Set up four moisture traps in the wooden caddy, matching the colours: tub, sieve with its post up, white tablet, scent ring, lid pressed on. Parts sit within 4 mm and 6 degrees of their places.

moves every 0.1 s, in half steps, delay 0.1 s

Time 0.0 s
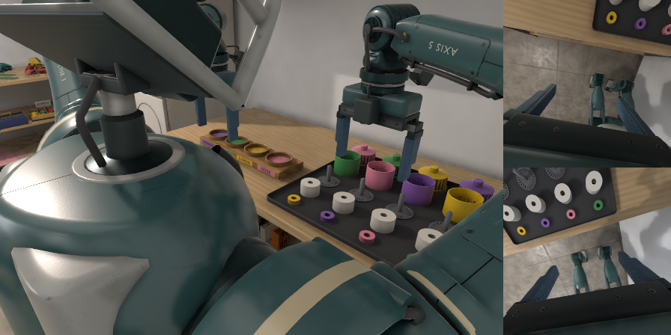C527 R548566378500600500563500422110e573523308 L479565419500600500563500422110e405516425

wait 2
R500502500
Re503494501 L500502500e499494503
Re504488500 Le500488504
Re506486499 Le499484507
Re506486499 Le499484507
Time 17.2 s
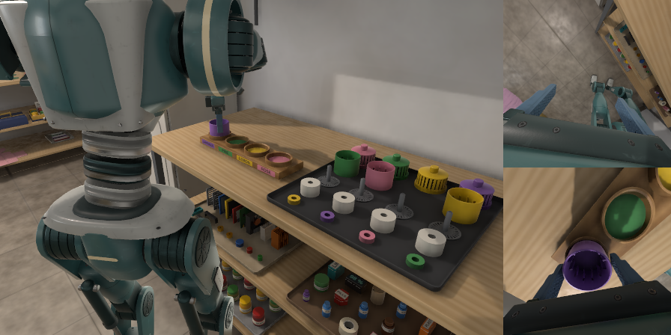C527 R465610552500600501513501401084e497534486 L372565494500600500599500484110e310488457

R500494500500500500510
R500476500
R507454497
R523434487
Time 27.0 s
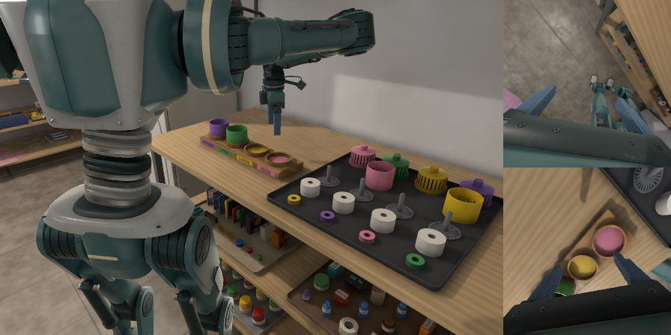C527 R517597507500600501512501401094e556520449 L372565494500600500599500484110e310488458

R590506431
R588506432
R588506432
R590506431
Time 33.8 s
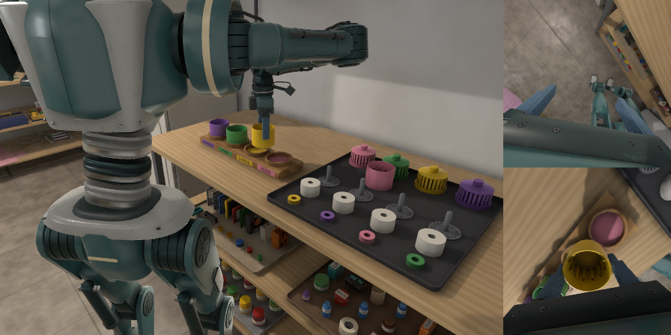C527 R505600508500600501513501401074e554526451 L372565494500600500599500484110e310488457

hold
hold
R488506517
R477514532
R478528530
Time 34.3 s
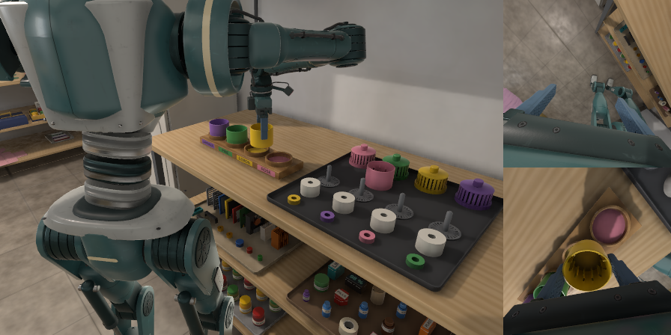C527 R504601509500600501513501401074e552527454 L372564494500600500599500484110e310488457

R486538517
R494540505500502500500
R498536501
R500522500
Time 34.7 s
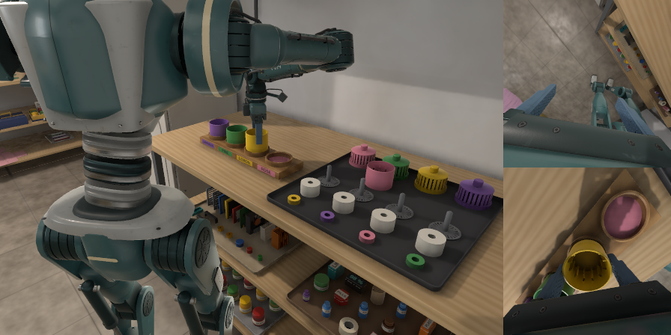C527 R501608513500600501512501401074e548531459 L372565494500600500599500484110e310488457

hold
hold
R501502497499500498510
hold
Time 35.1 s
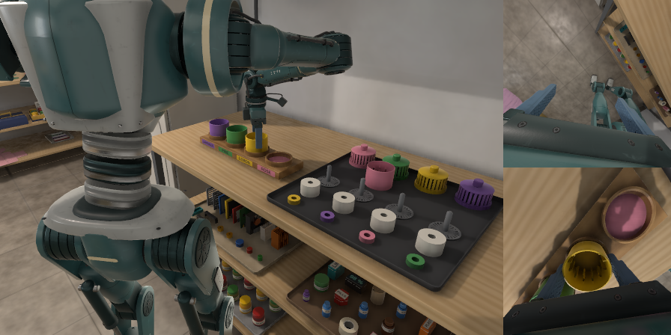C527 R501611514500600501512501401074e548532459 L372565494500600500599500484110e310488457

R500500500
hold
R500496500501500502510
R498478501
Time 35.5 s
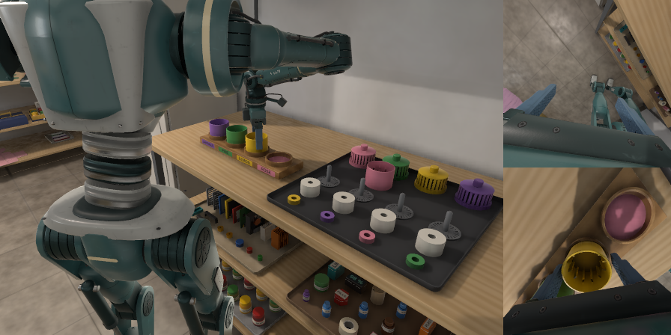C527 R501611513501600500512500401084e547532459 L372565494500600500599500484110e310488457

R502458499
R518438492
R537430479
R563448465e542466442
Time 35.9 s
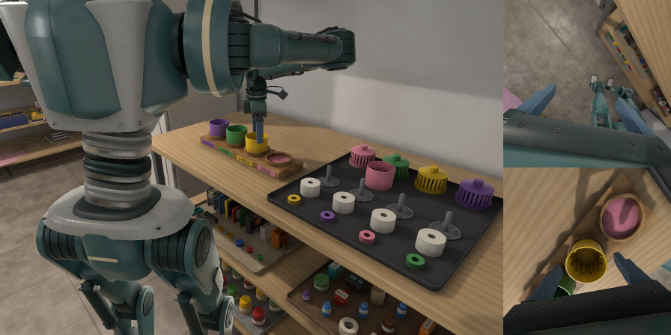C527 R502603513500600501512501401094e550529457 L372565494500600500599500484110e310488457

R582476452
R591494448
R596502446
R596506446
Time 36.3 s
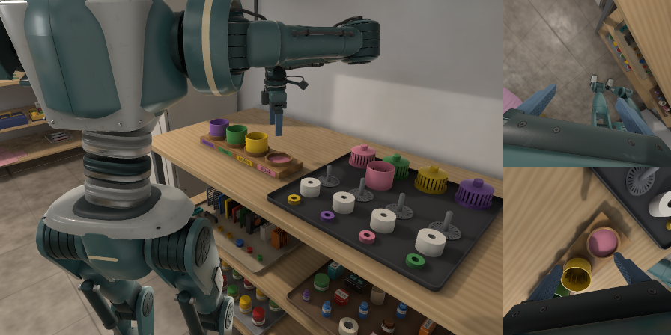C527 R518596504500600501512501401094e559524442 L372565494500600500599500484110e310488457

R594508446
R592508447
R594508446
R594506446
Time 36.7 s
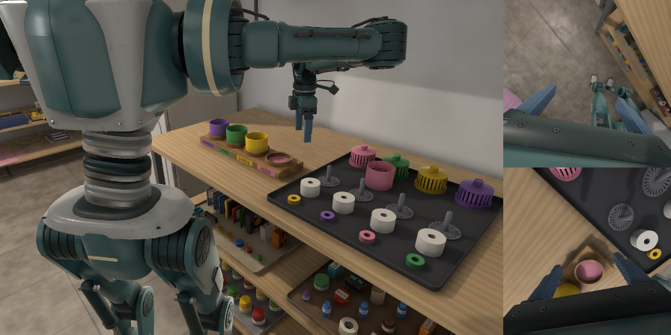C527 R539597493500600501512501401094e565523424 L372565494500600500599500484110e310488457

R594506446
R592506447
R592508447
R593508449
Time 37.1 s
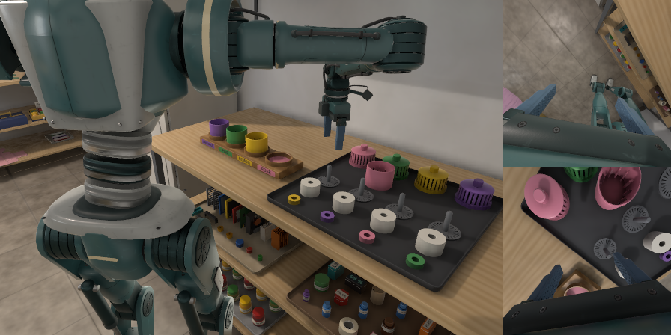C527 R559599481500600501512501401094e566522409 L372565494500600500599500484110e310488457

R593508449
R589512449
R583518451499498498500
R562526463
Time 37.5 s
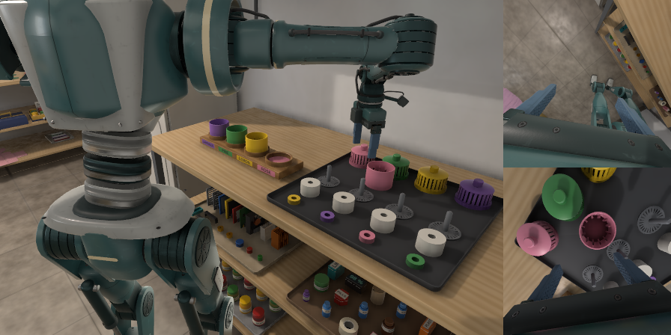C527 R579601471500600501512501401094e565521400 L372565494500600500599500484110e310488457

R540528477
R517518490
R505506498
hold
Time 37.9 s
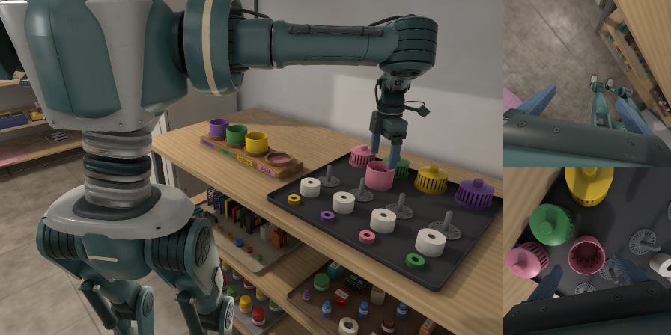C527 R589606465501600501513501401094e565521399 L372565494500600500599500484110e310488457

hold
R499522503499500503500
R499544503
R499554503
R500548500
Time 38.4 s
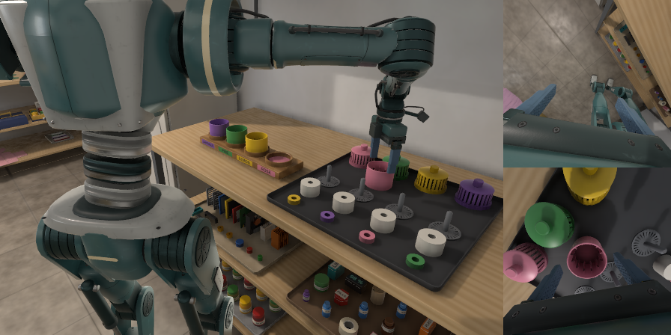C527 R589610465500600500513500401094e565522402 L372565494500600500599500484110e310488457

R500528500
R499510498501500502500
hold
R500500500500500500476
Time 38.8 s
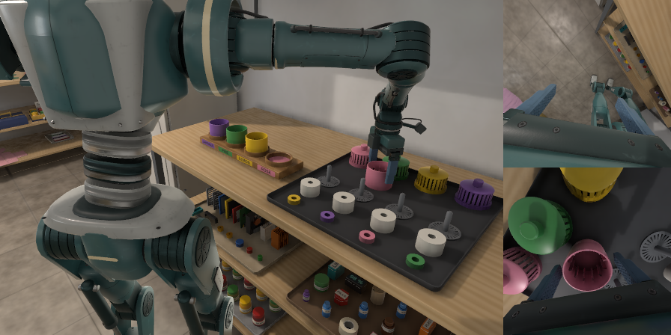C527 R589617465499600500513501401094e566523405 L372565494500600500599500484110e310488457

hold
hold
hold
hold
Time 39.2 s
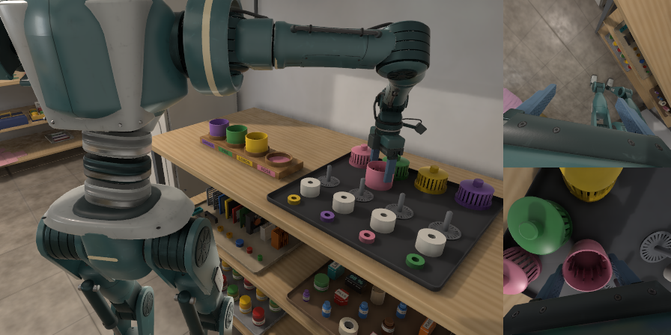C527 R589617465499600500513501401075e566523405 L372565494500600500599500484110e310488457

hold
R500496500500500500495
R498478501
R493458503
R468440512
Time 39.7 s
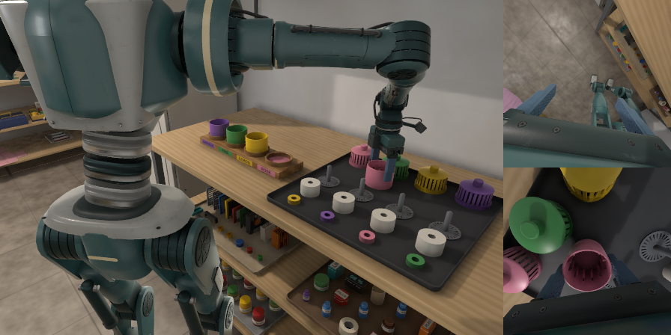C527 R589615465499600500513501401074e566523404 L372565494500600500599500484110e310488457

R444436521
R421448529
R406466534
R401480538
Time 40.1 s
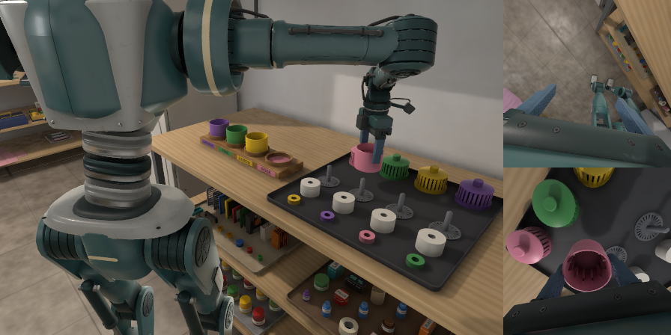C527 R578603469499600501513501401074e565521400 L372565494500600500599500484110e310488457

R397486540
R396488538
R398488537e504502547 Le500500500
R398490537
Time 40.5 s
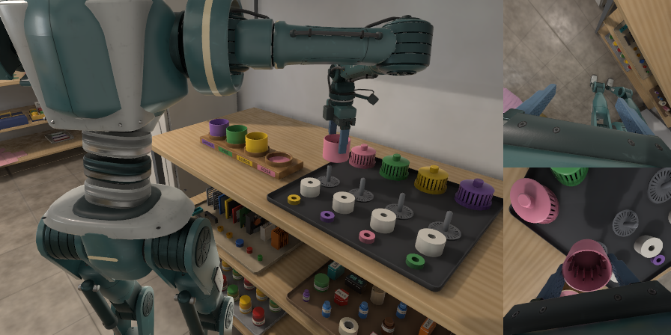C527 R556599477499600500513500401074e566522405 L372565494500600500599500484110e310488457

R399488539
R398496537
R406502536
R428514526
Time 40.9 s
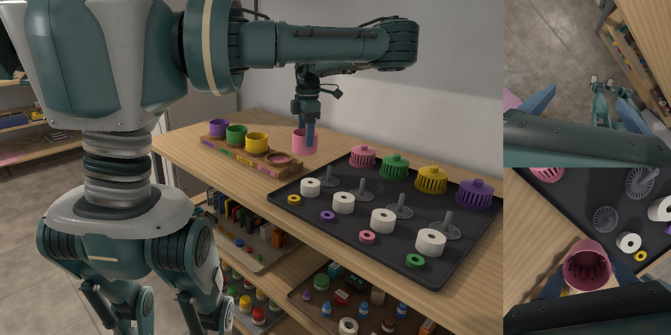C527 R534597485499600500513500401074e565523419 L372565494500600500599500484110e310488457

R453520517
R477514508
hold
R500500500
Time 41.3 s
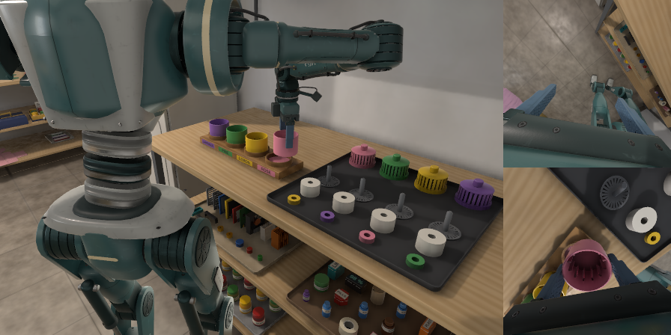C527 R522600489499600500513500401074e564525428 L372565494500600500599500484110e310488458

hold
R499502503
R488508517
R476516529501502497500e487500545
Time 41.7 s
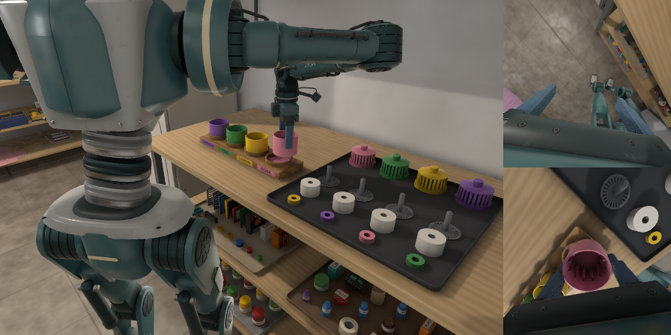C527 R522601489499600500513500401074e564525429 L372565494500600500599500484110e310488457

R477528528e487506543
R487536519
R494540507502500499500
R498536501
